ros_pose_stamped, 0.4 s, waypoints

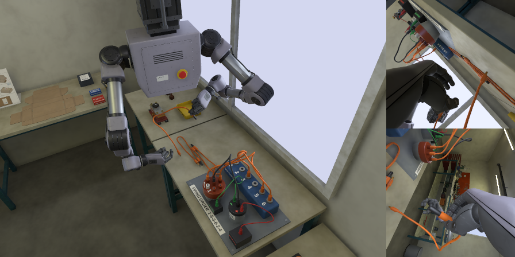R 66 -119 1118, 20 81 -55, -95 30 10, 9, tips 15 38 124, 22 64 126, 5 61 125, -12 42 56, -28 40 51. L -12 62 943, 69 -72 0, 71 68 16, 29, tips 14 -25 124, 22 -69 125, 5 -69 125, -11 -40 66, -27 -38 59. Base. Camera -1092 175 1983, 75 -19 -64, -29 -95 -6
right_pose: {position: {x: 0.0661, y: -0.1191, z: 1.1178}, orientation: {x: -0.500, y: 0.724, z: 0.317, w: 0.355}}
right_gripper: {position: 0.0087}
right_thumb: {thumb_x: 0.0146, thumb_y: 0.0383, thumb_z: 0.1240}
right_index: {index_x: 0.0219, index_y: 0.0636, index_z: 0.1256}
right_middle: {middle_x: 0.0050, middle_y: 0.0606, middle_z: 0.1253}
right_ring: {ring_x: -0.0117, ring_y: 0.0420, ring_z: 0.0557}
right_little: {little_x: -0.0276, little_y: 0.0395, little_z: 0.0513}
left_pose: {position: {x: -0.0119, y: 0.0618, z: 0.9426}, orientation: {x: 0.329, y: 0.626, z: -0.224, w: 0.671}}
left_gripper: {position: 0.0289}
left_thumb: {thumb_x: 0.0145, thumb_y: -0.0252, thumb_z: 0.1241}
left_index: {index_x: 0.0225, index_y: -0.0693, index_z: 0.1250}
left_middle: {middle_x: 0.0050, middle_y: -0.0689, middle_z: 0.1254}
left_ring: {ring_x: -0.0113, ring_y: -0.0402, ring_z: 0.0658}
left_little: {little_x: -0.0271, little_y: -0.0379, little_z: 0.0593}
base: {forward: 0.0000, left: 0.0000, turn_left: 0.000}

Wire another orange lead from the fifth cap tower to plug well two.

right_pose: {position: {x: 0.0717, y: -0.1091, z: 1.1457}, orientation: {x: -0.518, y: 0.681, z: 0.339, w: 0.391}}
right_gripper: {position: 0.0000}
right_thumb: {thumb_x: 0.0192, thumb_y: 0.0711, thumb_z: 0.1075}
right_index: {index_x: 0.0200, index_y: 0.0455, index_z: 0.1192}
right_middle: {middle_x: 0.0050, middle_y: 0.0438, middle_z: 0.1171}
right_ring: {ring_x: -0.0116, ring_y: 0.0421, ring_z: 0.0556}
right_little: {little_x: -0.0274, little_y: 0.0396, little_z: 0.0512}
left_pose: {position: {x: -0.0152, y: 0.0592, z: 0.9419}, orientation: {x: 0.215, y: 0.653, z: -0.294, w: 0.664}}
left_gripper: {position: 0.0288}
left_thumb: {thumb_x: 0.0143, thumb_y: -0.0250, thumb_z: 0.1238}
left_index: {index_x: 0.0223, index_y: -0.0693, index_z: 0.1250}
left_ring: {ring_x: -0.0116, ring_y: -0.0404, ring_z: 0.0652}
left_little: {little_x: -0.0275, little_y: -0.0380, little_z: 0.0587}
base: {forward: 0.0002, left: 0.0000, turn_left: 0.001}
